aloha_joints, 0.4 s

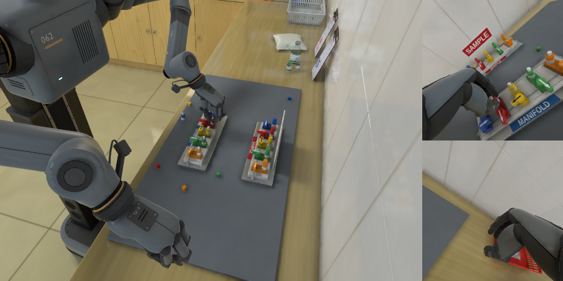R joints 99 94 -112 114 72 -37 49, 610 -351 251, 1 1 -100, 100 3 1, 28, tips 17 24 123, 25 68 125, 6 69 124, -13 40 67. L joints 50 84 -93 135 11 -57 101, 455 217 75, 0 0 -100, -100 -7 0, 5, tips 17 -37 123, 25 -58 124, 6 -59 124, -13 -41 57. Torso joints 701. Base. Camera 786 -546 755, -29 66 -69, 92 40 0
[0.875, 1.473, -1.631, 2.354, 0.188, -0.986, 1.761, 0.05, 0.017, -0.037, 0.123, 0.025, -0.058, 0.124, 0.006, -0.059, 0.124, -0.013, -0.041, 0.057, 1.726, 1.642, -1.953, 1.982, 1.252, -0.654, 0.862, 0.29, 0.017, 0.024, 0.123, 0.025, 0.068, 0.125, 0.006, 0.069, 0.124, -0.013, 0.040, 0.067, 0.701, 0.000, 0.000, 0.000]

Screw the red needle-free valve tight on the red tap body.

[1.082, 1.589, -1.825, 2.254, 0.403, -0.339, 1.019, 0.00, 0.021, -0.062, 0.112, 0.024, -0.046, 0.119, 0.006, -0.048, 0.119, -0.013, -0.042, 0.057, 1.726, 1.640, -1.953, 1.979, 1.254, -0.653, 0.860, 0.29, 0.017, 0.024, 0.123, 0.025, 0.068, 0.125, 0.006, 0.069, 0.124, -0.013, 0.040, 0.066, 0.701, 0.000, 0.000, 0.000]
